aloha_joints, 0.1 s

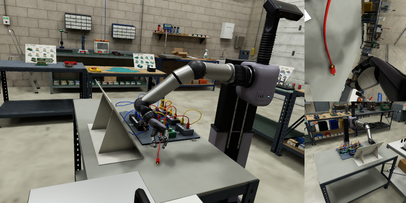R joints 116 61 -47 59 73 -90 158, 327 -578 76, 69 -13 -71, 19 98 1, 12, tips 12 22 104, 13 56 105, 5 37 62, -8 34 55. Torso joints 829. Base. Camera 1104 -745 503, -95 15 -29, 13 99 8
[2.016, 1.066, -0.812, 1.026, 1.271, -1.574, 2.766, 0.14, 0.012, 0.022, 0.104, 0.013, 0.056, 0.105, 0.005, 0.037, 0.062, -0.008, 0.034, 0.055, 0.829, 0.000, 0.000, 0.000]

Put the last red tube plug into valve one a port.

[2.014, 1.067, -0.808, 1.027, 1.272, -1.567, 2.760, 0.14, 0.012, 0.022, 0.104, 0.013, 0.056, 0.105, 0.005, 0.037, 0.062, -0.008, 0.034, 0.055, 0.829, 0.000, 0.000, 0.000]
